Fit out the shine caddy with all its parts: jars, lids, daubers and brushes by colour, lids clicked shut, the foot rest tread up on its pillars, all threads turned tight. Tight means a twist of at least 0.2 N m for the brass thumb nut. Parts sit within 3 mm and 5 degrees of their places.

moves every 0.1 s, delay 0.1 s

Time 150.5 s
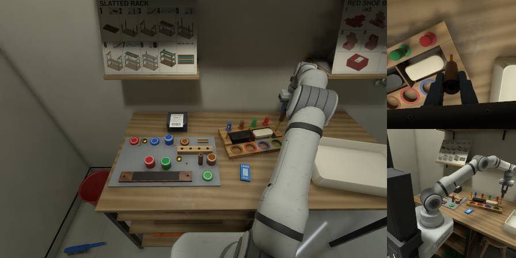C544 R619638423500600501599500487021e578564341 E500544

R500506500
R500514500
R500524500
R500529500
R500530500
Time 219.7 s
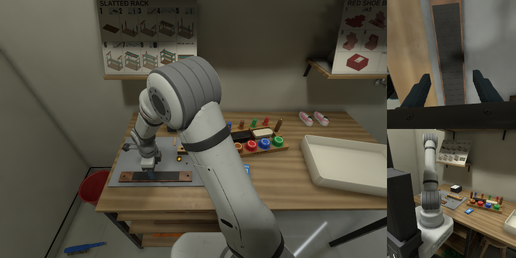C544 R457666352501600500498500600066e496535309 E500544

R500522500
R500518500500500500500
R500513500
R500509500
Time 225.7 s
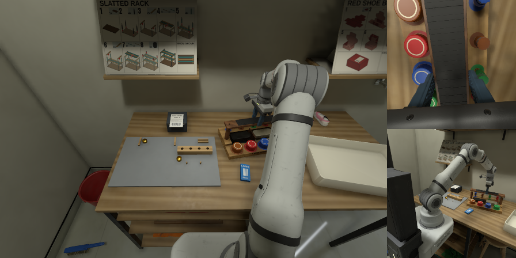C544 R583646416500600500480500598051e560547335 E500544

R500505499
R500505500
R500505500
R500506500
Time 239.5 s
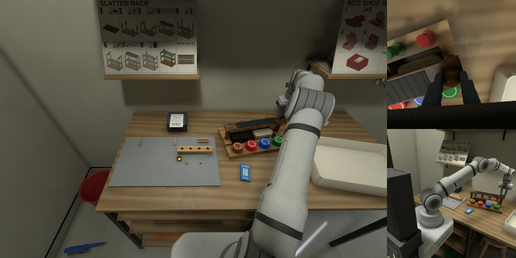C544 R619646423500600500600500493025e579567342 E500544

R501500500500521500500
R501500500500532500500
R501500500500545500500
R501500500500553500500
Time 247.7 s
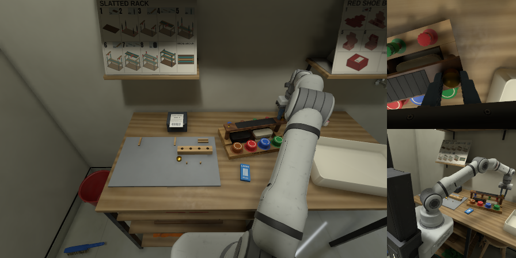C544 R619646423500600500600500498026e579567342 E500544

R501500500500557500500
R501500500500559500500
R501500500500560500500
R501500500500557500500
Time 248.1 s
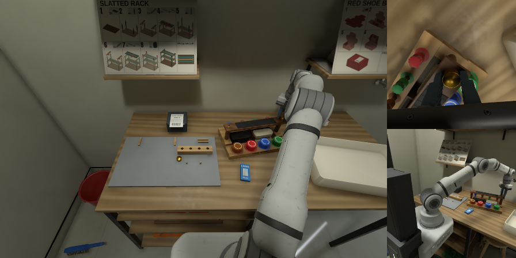C544 R619646423500600499573500431026e579567342 E500544

R501500500500544500500
R500500500500530500500
R500500500500522500500
R500500500500520500500
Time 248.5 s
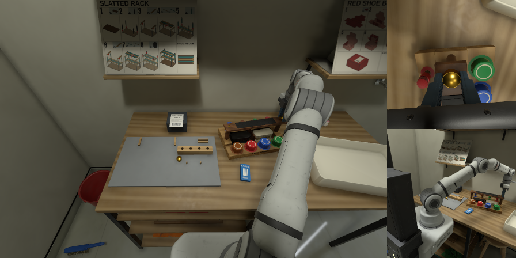C544 R619646423500600499518499402026e579568342 E500544

R500500500500520500500
R500500500500520500500
R500500500500519500500
R500500500500519500500
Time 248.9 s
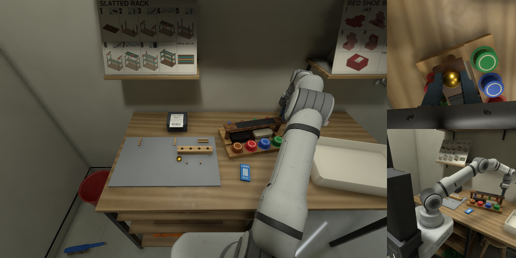C544 R619646423500600499490499401026e579568342 E500544

R500500500500520500500
R500500500500520500500
R500500500500519500500
R500500500500522500500
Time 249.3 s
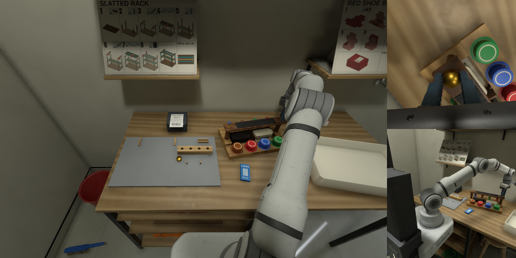C544 R619646423500600500463499407026e579568342 E500544

R500500500500535500500
R500500500500549500500
R500500500500557500500
R500500500500557500500
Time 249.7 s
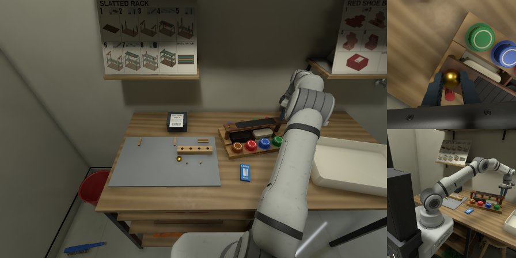C544 R619646423500600500425500434026e579567342 E500544

R500500500500544500500
R500500500500530500500
R500500500500522500500
R500500500500520500500
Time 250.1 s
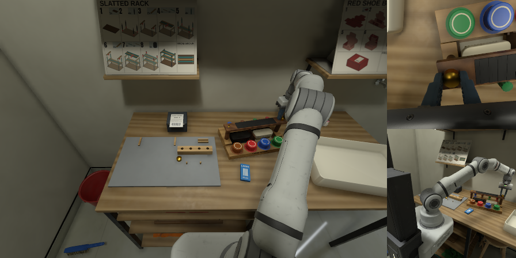C544 R619646423500600500400500491026e579567342 E500544

R500500500500520500500
R500500500500518500510
R500500500500512500500
hold
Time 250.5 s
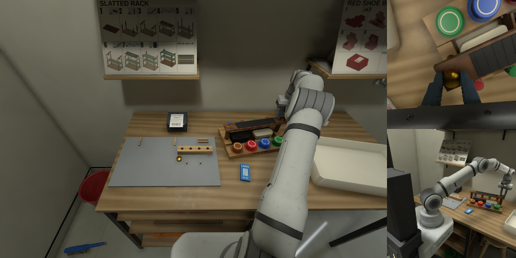C544 R619646423500600500402500518026e579567342 E500544

hold
hold
hold
R500500500500477500500
R500500499500454500500
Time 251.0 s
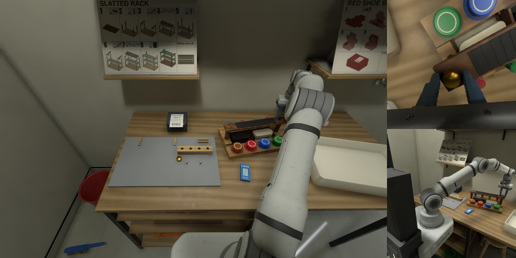C544 R619647423500600500403500522036e579567342 E500544

R500500499500441500500
R500499500500441500500
R500499500500440500500
R500500500500440500500
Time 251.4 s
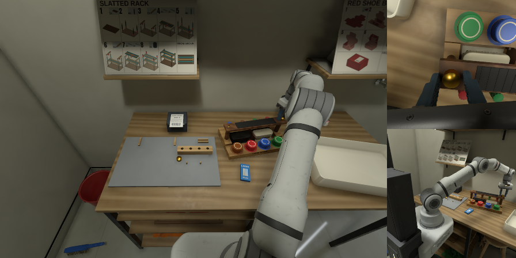C544 R619647423500600500412500453036e579567342 E500544

R500500500500440500500
R500500500500441500500
R500500500500441500500
R500500499500441500500
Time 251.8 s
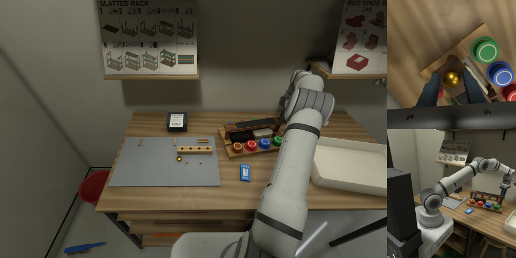C544 R619647423500600500475500403036e579567342 E500544

R500499499500440500500
R500499500500440500500
R500499500500440500500
R500500500500441500500
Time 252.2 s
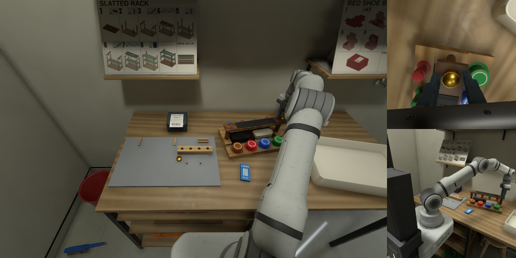C544 R619646423500600500554500416036e579567342 E500544

R500500500500441500500
R500500500500441500500
R500500500500440500500
R500500499500440500500
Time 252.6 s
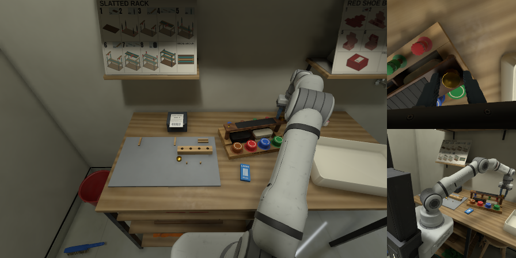C544 R619647423500600500599500483036e579568342 E500544

R500500499500440500500
R500500500500441500500
R500499500500441500500
R500499500501441500500
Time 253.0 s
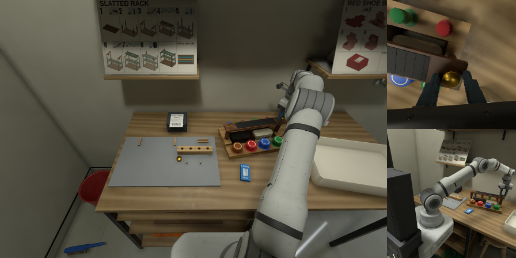C544 R619647423500600499579501561036e579568342 E500544

R500499500501440500500
R500500500500440500500
R500500500500440499500
R500500500500441500500
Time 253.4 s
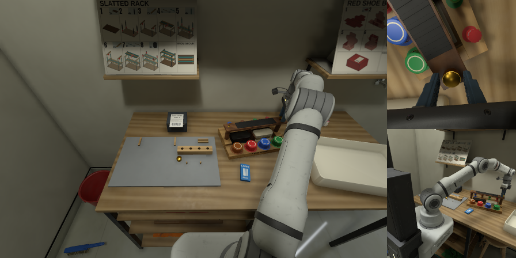C544 R619646423500600500508500600036e579568342 E500544

R500499499500441500500
R500500500500444500500
R500500500500463500500
hold
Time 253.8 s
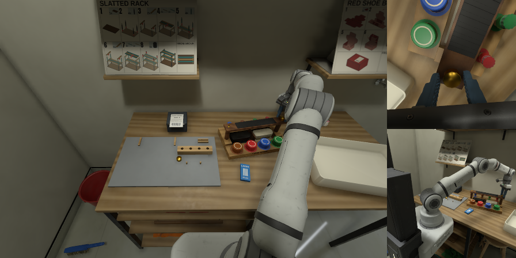C544 R619647423500600499433500574036e579568342 E500544

hold
R500500500500500500485
hold
hold
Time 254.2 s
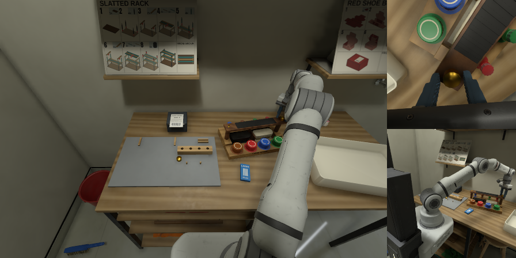C544 R619647423500600499424500565036e579568342 E500544

hold
hold
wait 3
R500500500501523500500
R500500500500546500500
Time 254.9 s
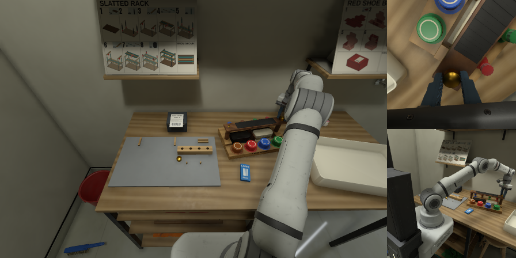C544 R619647423500600499424500565027e579568342 E500544

R500500500500559500500
R500500500500559500500
R500500500500559500500
R500500500500560500500
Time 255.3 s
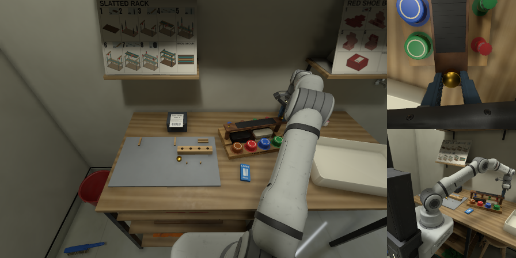C544 R619647423500600500485500599027e579568342 E500544

R500500500500560500500
R500500500500560500500
R500500500500559500500
R500500500500559500500
